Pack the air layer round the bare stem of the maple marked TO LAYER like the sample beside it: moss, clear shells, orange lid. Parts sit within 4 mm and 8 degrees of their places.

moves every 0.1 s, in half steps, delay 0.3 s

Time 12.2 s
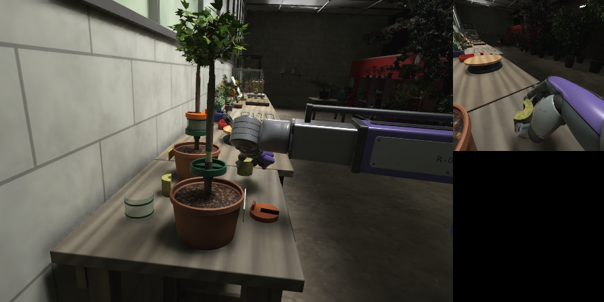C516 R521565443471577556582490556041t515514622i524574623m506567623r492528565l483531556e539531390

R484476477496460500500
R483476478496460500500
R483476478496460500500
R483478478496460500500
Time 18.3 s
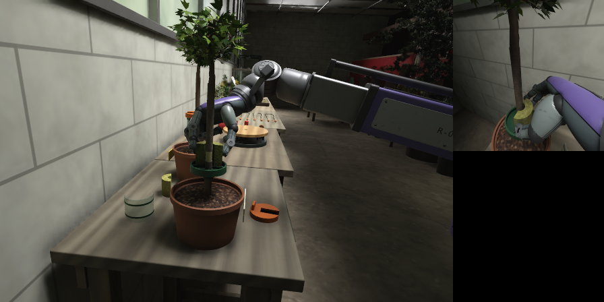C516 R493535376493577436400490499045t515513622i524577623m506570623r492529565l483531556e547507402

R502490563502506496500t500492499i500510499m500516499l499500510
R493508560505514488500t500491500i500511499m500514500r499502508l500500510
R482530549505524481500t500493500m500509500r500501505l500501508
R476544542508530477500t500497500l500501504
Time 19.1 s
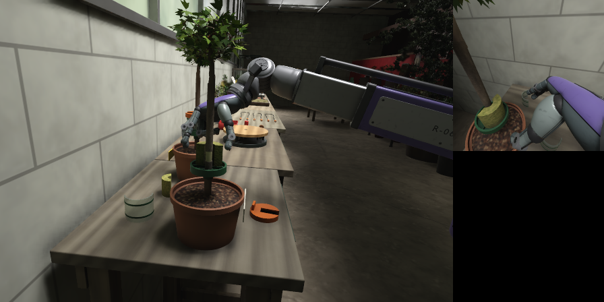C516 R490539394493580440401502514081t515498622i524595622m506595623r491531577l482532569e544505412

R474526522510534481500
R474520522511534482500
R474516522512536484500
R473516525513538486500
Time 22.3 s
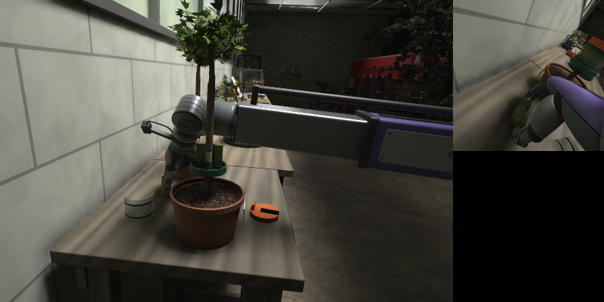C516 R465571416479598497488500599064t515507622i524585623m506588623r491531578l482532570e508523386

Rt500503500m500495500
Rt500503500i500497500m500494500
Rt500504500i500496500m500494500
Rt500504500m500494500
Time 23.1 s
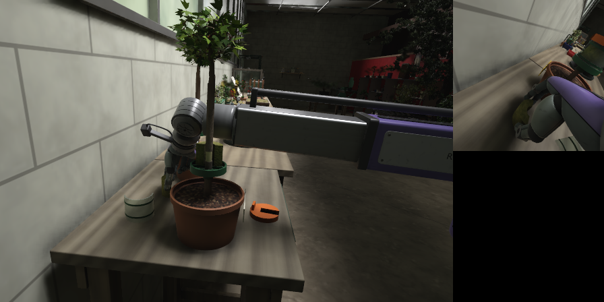C516 R465572416479598497488500599048t515514622i524577623m506576624r491531578l482532570e507524386

Ri500493500
Ri500493500
Ri500493500
R503496501t500506499i499497499m500497499
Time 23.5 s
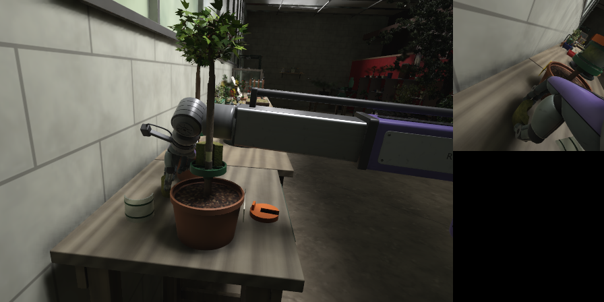C516 R465572416479598497488500599045t516513622i524570623m506576623r491531578l482532570e507524386

R503492501t500511498i499497499m500495499r500499497l501500498
R503488501t500515498i499495499m500493499r500499496l502499496
R503486501i499495499m500494499r500499496
R503484501t500504500i500497500m500497500r500499496l502499496
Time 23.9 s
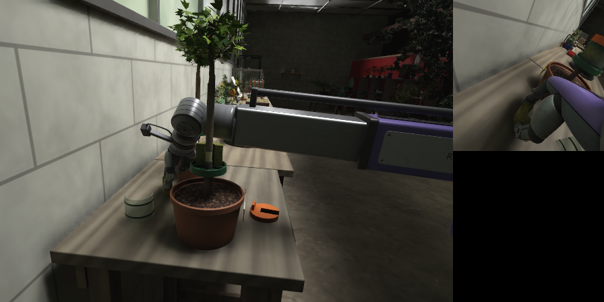C516 R465572416479598497488500599039t515515622i524564623m506574622r491531578l482532570e507524386

Rt499497501i501501500m500501501r500501503l499501504
Rt499500501i501499500m500498501
Rt500502501i500497499m500497501
Rt500504501i500495499m500496501
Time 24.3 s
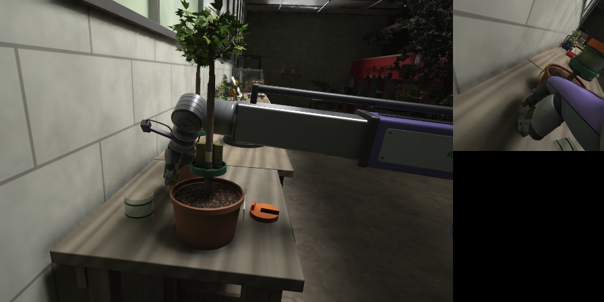C516 R465569416479598497488500599022t516526621i523559622m506568622r491530574l483531565e507522386

Rt500505500m500495500
Rt500505500i500502500m500495500
Rt500503500i500505501m500499500
Rt500498500i500512501m500505500
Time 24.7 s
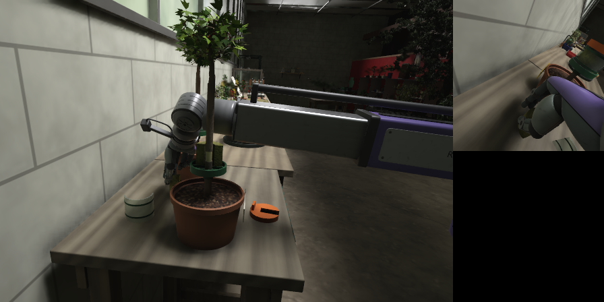C516 R465569416479598497488500599018t515527622i524556622m506565623r491531578l482532570e507522386

R504498500t500493500i500513501m500509500
R505498501500502500500t500490500i500514500m500511500
Rt500489500i500512500m500511500
R503498501500502500500t500488500i500511499m500512500
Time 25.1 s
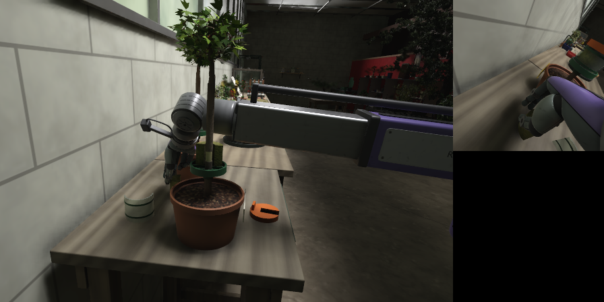C516 R465569416479598497488500599020t515530622i524564623m506565623r491531579l482532570e507522386

R504500500t500488500i500511499m500511500
R504500500500502500500t500488500i500511499m500511500
R505498501t500490500i500510500m500510500
R505498501500502500500t500493500
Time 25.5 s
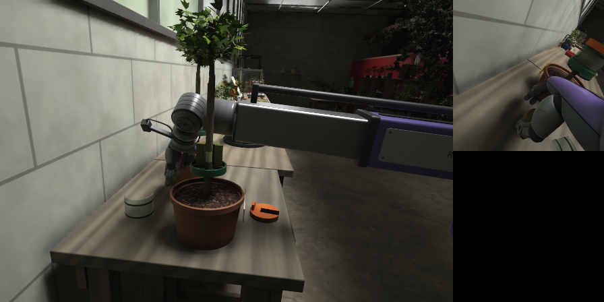C516 R465569416479598498489500599048t515516622i524579623m506579623r491531579l482532570e507522386

R507500500500504500500
R509502499500506500500
R512502500500506500500
R514502501500506500500
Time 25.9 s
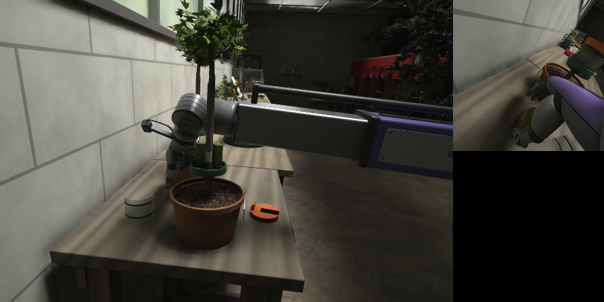C516 R466570417479598498490500600070t515505622i524591623m506590623r491531579l482532570e508522386

R516502500498508501500
R516502500498510501500
R516502500500510500500
R512502500
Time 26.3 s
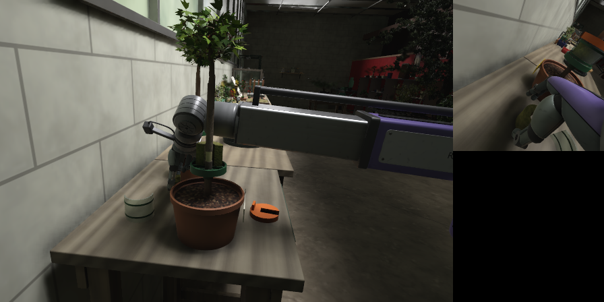C516 R468570416479598499495500600072t515504622i524591623m506591623r491531579l482532570e508523385

R509502499500504500500
R505500501
R504498502500502500500
hold
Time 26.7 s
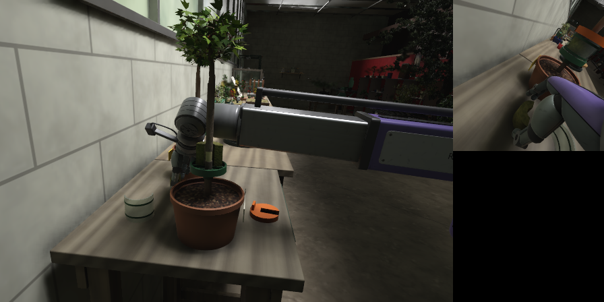C516 R470571416479598500500500600072t515504622i524591623m506591623r491531579l482532570e509524384

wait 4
R503496501
hold
hold
R503498501
hold
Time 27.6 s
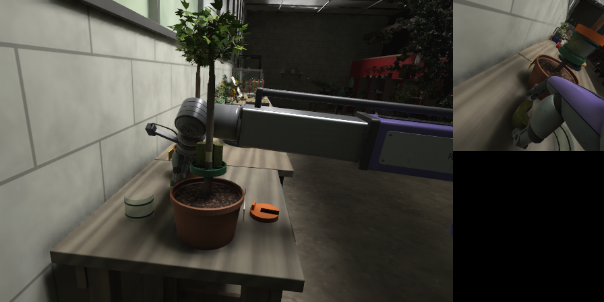C516 R471571416479598500502500600072t515504622i524591623m506591623r491531579l482532570e509524384

Rt500501500
R504498500t500504500i500496501m500496500
R506500499t500505500i500495501
Rm500495500
Rt500503500i500498500m500495500
Rt500502500m500495500
Rt500502500i500498500m500495500
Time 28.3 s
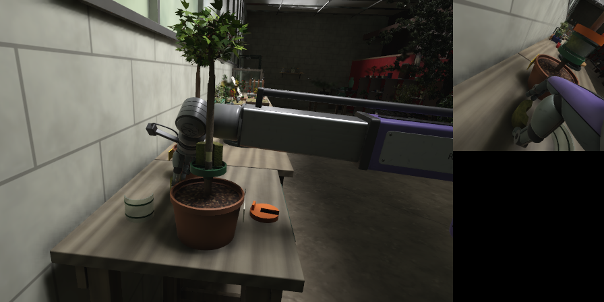C516 R471571416479598500502500600066t515507622i524588623m506588623r491531579l482532570e510524384

Rt500502500i500497500m500495500
Rt500503500i500497500m500494500
Rt500503500i500497500m500494500
Rt500504500i500498500m500494500
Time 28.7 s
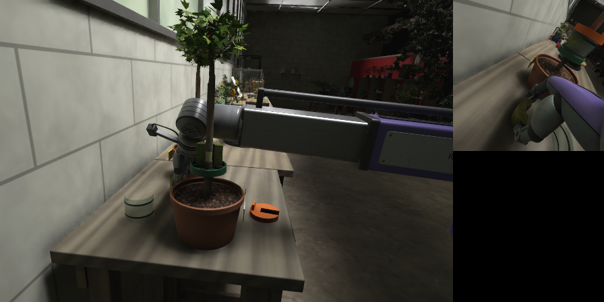C516 R471572416479598500502500600058t515510622i524585623m506583623r491531579l482532570e510524384

Ri500497500m500494500
Rt500503500m500494500
Rt500503500m500494500
Rt500503500i500498500m500494500
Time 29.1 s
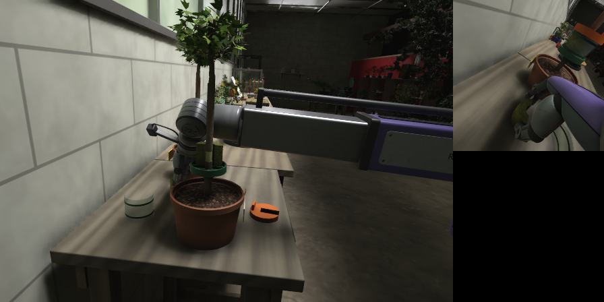C516 R471572416479598500502500600050t515514622i524582623m506575623r491531579l482532570e510524384

Rt500504500i500498500m500494500
Ri500498500m500494500
Rt499505500i500497500m500494500
Rt499500500i500501500m500494500
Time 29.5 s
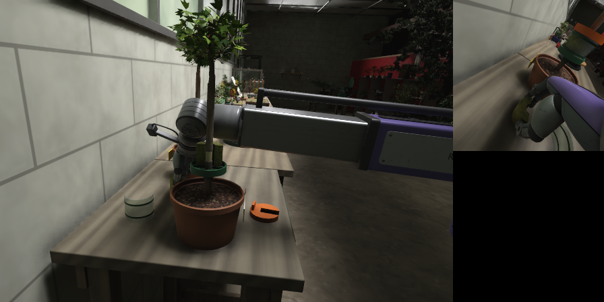C516 R471572416479598500502500600041t515517622i524579623m506568623r491531579l482532570e510524384

R503496501m500494500
R503490501m500494500
R503486501i500503500m500494500
R503484501t500503500
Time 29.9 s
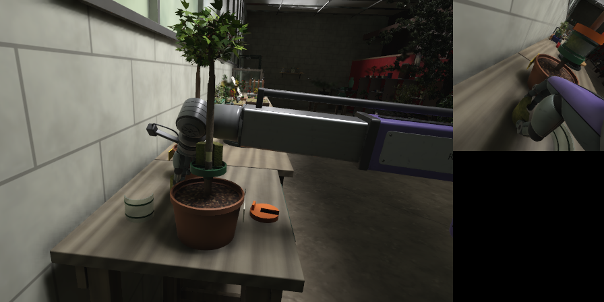C516 R471572416479598500502500600035t515519622i524578623m506561623r491531579l482532570e510524384

R503488501t501508499i500499500m500498498r500500498l501500500
Rt500504500i500501500m500497500r500500499
R500496500t500505500i500498500m500498500
Rt500505500l500500501
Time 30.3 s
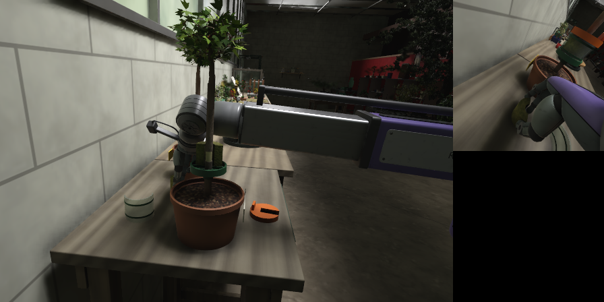C516 R472570416479598500502500600034t515519622i524581623m506554624r491531579l482532570e510523384

R503498501501500502500t500506500
Rt500501500i500503500
R503498501t500505499i500501500m500496499
Rt500509497i499497500m500494497r500499496l501500497
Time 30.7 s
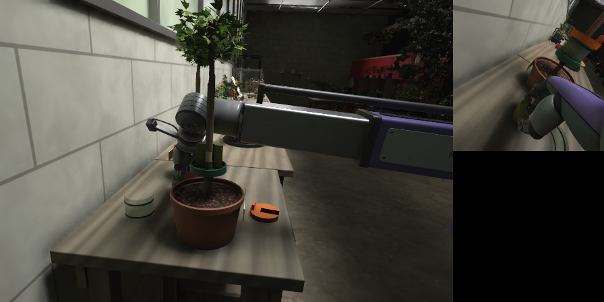C516 R471569416479598500502500600026t515525622i524580623m506552623r491531578l482532570e510522384

R501494502t500510497l502499496
R503492501t500505499i500499500m499496498r500499496
R503486501t500505499m499495498r500499496l502499496
R503484501t500506498i500499500m499495497r500499496l501499496
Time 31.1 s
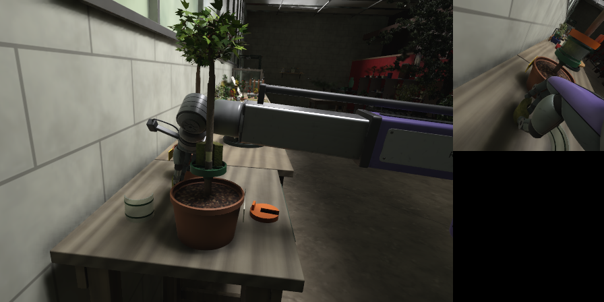C516 R471569416479598501502500600024t515527622i524581623m506551624r491531577l482532570e510522384

R501480502t500508498i500498500m500494497r500499496
R503480501t499505499i500499500m500496498r500499496l501500497
R503484501t499505499r500499496
R503492501t499506498m499495497r500499496
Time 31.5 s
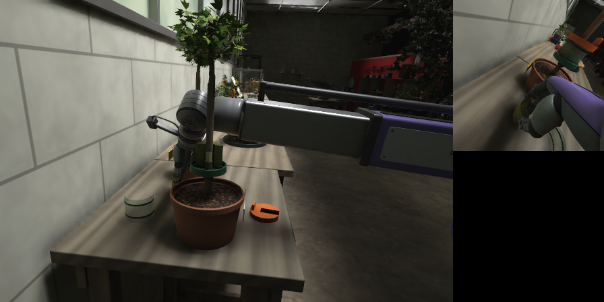C516 R471567416479598501501500600024t516527622i524581623m506551623r492530573l483530564e510520384

Rt499508498i500498500m499494497r500500496l500501499
Rl500501498
Rr500500497
R504494500498496501500r500500497
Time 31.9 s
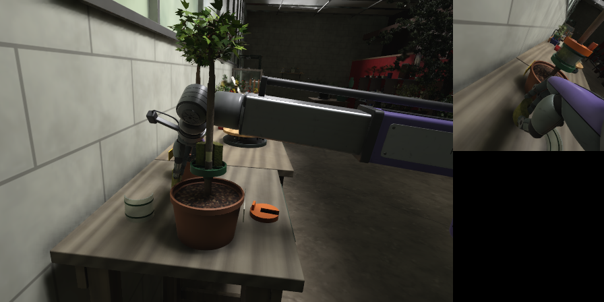C516 R471564416479598501501500600024t516527622i524581623m506551623r492529569l483530561e510518384

R510490497497490502500
R516482495494482506500
R522476494493474508500r500500497l501500500
R531468501493468511500
